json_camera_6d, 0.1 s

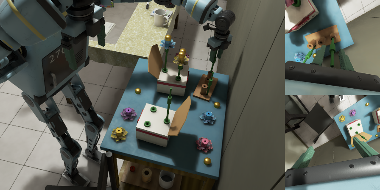R -151 -116 770, -1 67 74, 54 -62 57, 110. L 357 -184 1364, -1 68 73, 85 -38 37, 38. Base. Camera 1055, 1 -67 -74
{"right": {"position": [-0.151, -0.116, 0.770], "rotation": [-0.841, -0.408, 0.356, 0.541, -0.622, 0.566], "gripper": 0.110}, "left": {"position": [0.357, -0.184, 1.364], "rotation": [-0.533, -0.625, 0.571, 0.846, -0.382, 0.371], "gripper": 0.038}, "base": [0.000, 0.000, 0.000]}

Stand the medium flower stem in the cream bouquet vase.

{"right": {"position": [-0.151, -0.116, 0.770], "rotation": [-0.841, -0.408, 0.356, 0.541, -0.622, 0.566], "gripper": 0.110}, "left": {"position": [0.358, -0.175, 1.374], "rotation": [-0.533, -0.623, 0.572, 0.846, -0.384, 0.370], "gripper": 0.038}, "base": [0.000, 0.000, 0.000]}
